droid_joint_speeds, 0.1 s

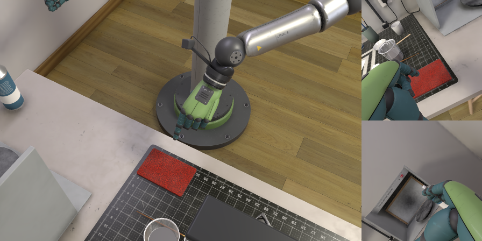R joints -20 35 -7 115 81 12 38, 493 -256 966, 68 73 7, 72 -69 6, 96, tips 15 -12 123, 21 106 124, 4 106 125, -13 107 122, -28 104 102. L joints 56 51 -72 89 47 -46 54, 633 258 869, 4 -20 -98, -100 -5 -3, 72, tips 15 13 123, 15 -106 124, 6 -44 74, -10 -41 66, -21 -39 59. Camera 1100 524 1650, -48 -30 -82, -53 85 0

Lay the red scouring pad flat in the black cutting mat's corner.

[-0.01, 0.00, 0.00, 0.01, 0.00, 0.00, -0.01, 0.00, 0.000, 0.000, 0.000, 0.000, 0.000, 0.000, 0.000, 0.000, 0.000, 0.000, 0.000, 0.000, 0.000, 0.000, 0.000, 0.00, 0.01, 0.00, 0.01, 0.00, 0.00, 0.00, 0.25, 0.000, 0.000, 0.000, 0.000, 0.000, 0.000, 0.000, 0.000, 0.000, 0.000, 0.000, 0.000, 0.000, 0.000, 0.000]
